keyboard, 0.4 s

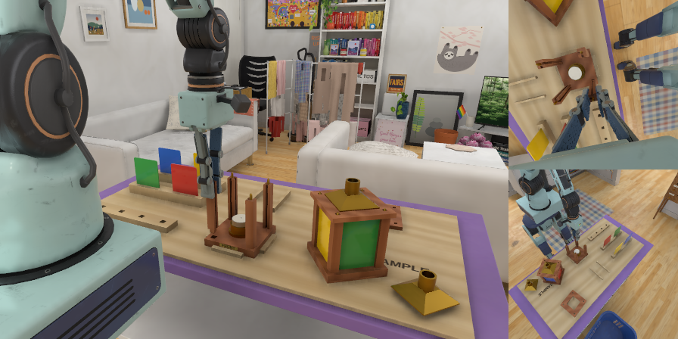R -83 267 641, 1 100 0, -41 0 -91, 15. Base. Camera 406, 0 34 94, 100 0 0

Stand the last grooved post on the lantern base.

> d1 f3 x15
